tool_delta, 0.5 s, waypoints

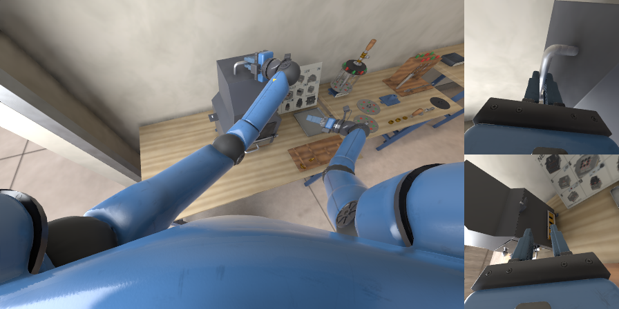R 425 644 571, -67 34 66, 68 63 36, 36. L 69 386 652, -51 30 81, 9 95 -29, 14. Base. Camera 905, 0 88 48, 100 0 0

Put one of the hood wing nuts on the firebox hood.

R500499500 L499503499500500499524 B500500500
